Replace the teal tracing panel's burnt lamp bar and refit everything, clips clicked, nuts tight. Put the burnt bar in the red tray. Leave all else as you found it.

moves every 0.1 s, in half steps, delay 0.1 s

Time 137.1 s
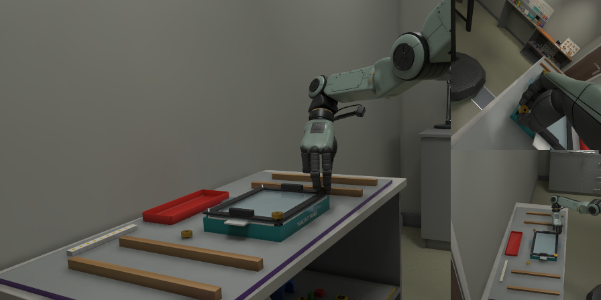C509 R560574566500600500460500408019t521538648i531574649m508577650r486551568e604498519

R501494496500532500500t499499500
R503492495501544502500t499497500i500503500m500504500
R502490493501552502500m500503500
R501492496500556500500
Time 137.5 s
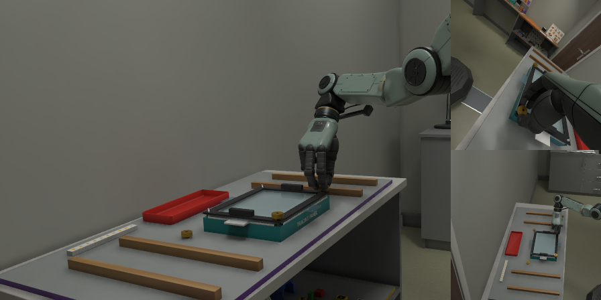C509 R559573566500600500437500423024t520536648i531577649m508579649r486551568e608506514

R501492496500562500500t500498500i500502500m500501500r500498505
R501490496500568500500t500497500r500499506
R501492496500574500500i500502501m500501501r500499506
R501498496501578502500t500498501r500499506
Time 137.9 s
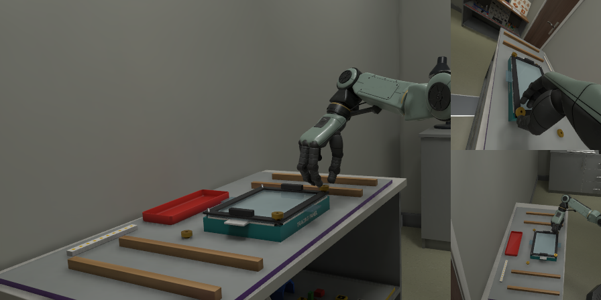C509 R559570566500600500408501462028t519533648i531580649m508581649r487550573e616518503

R501502496501580502500r500499506
R499504496500580500500r500499504
R497504497500576500500
R499502496502572499500r500500501
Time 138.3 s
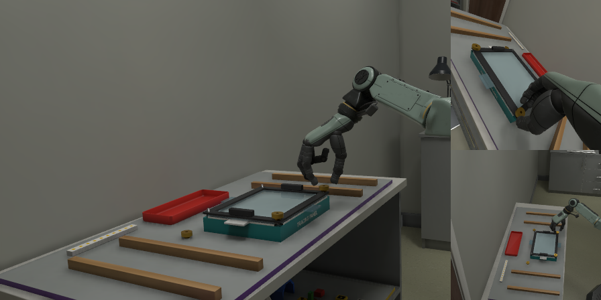C509 R559570566500600500402500521031t519531649i531581650m508582650r487549579e622529487

R499502496502570499500
R499502496502566499500
R499504496502564499500
R499504498502564499500
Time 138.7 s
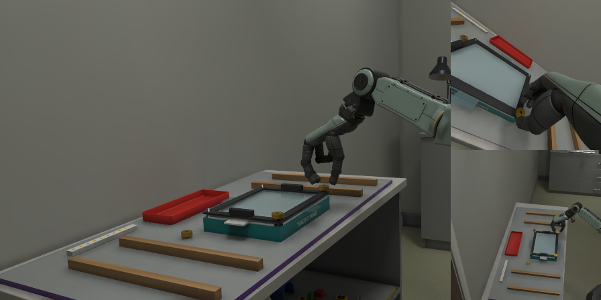C509 R559570566500600500426500567031t519531649i531581650m508582650r487549580e624534475

R497502499502564499500
R497502497501564497500
R497504497501564497500
R497504499499564498500
